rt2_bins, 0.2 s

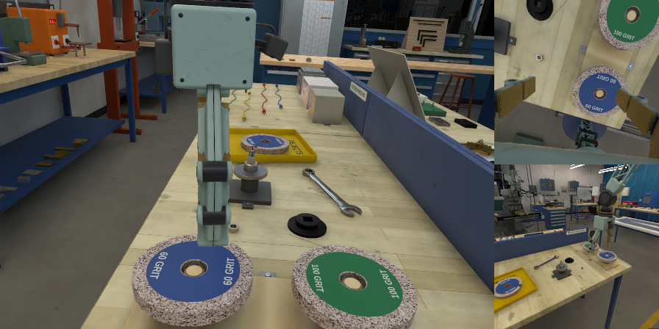R 266 -591 128, 2 -1 -100, -99 -17 -2, 168. Base. Camera -151 -644 358, 92 2 -38, 4 -100 6

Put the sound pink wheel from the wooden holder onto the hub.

0 96 133 119 128 128 122 12 128 128 128
